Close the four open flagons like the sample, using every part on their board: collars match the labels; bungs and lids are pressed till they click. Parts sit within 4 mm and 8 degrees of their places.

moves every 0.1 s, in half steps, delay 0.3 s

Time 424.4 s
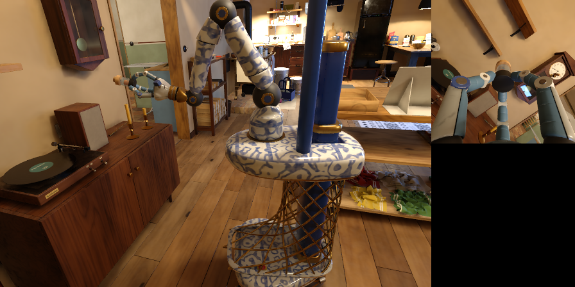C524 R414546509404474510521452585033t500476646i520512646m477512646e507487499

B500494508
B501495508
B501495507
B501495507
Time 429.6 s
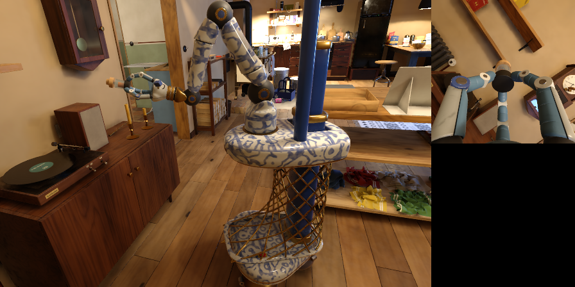C524 R411546500404474490504452588033t500476646i520512646m477512646e504487509

B501497505
B500497504
B500497504
hold
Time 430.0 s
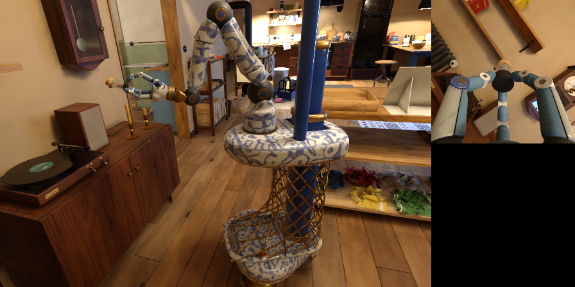C524 R411546499404474488502452588033t500476646i520512646m477512646e504487510

B500498502
B500498502
hold
hold
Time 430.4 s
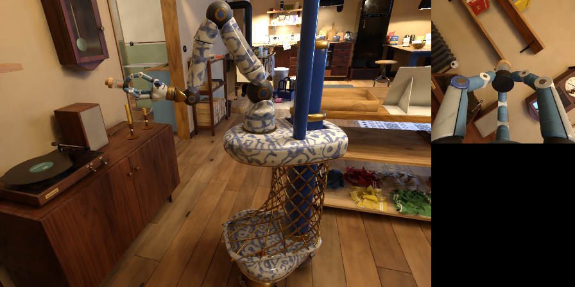C524 R411546499404474487502452588033t500476646i520512646m477512646e504487510

B500500501
B500499502
B501497504
B501496506
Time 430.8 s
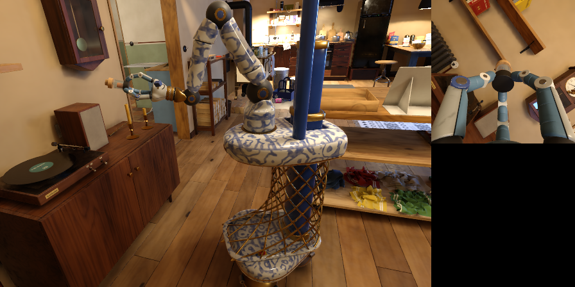C524 R411546499404474487501452588033t500476646i520512646m477512646e504487510

B501494508
B501493510
B501492511
B501491512
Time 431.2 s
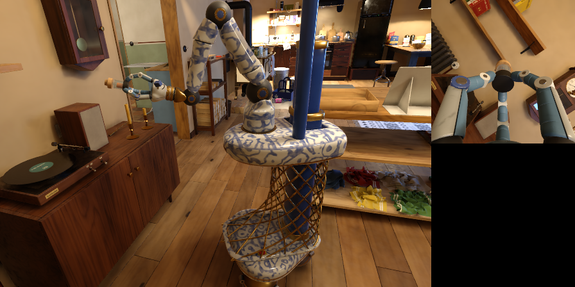C524 R411546498405474486500452588033t500476646i520512646m477512646e503487511

B501490513
B501490514
B501490514
B502489514
